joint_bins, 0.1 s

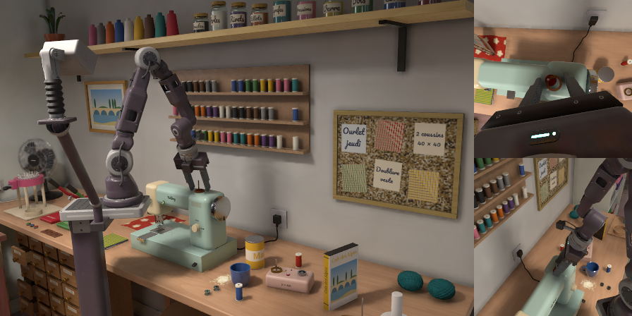R joints -12 15 10 140 68 17 -111, 350 159 279, 17 41 -90, 92 -38 0, 52. Camera 461 -1348 681, 2 98 -20, 100 -3 -4

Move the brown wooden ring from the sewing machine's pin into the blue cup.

128 128 128 128 128 128 128 51
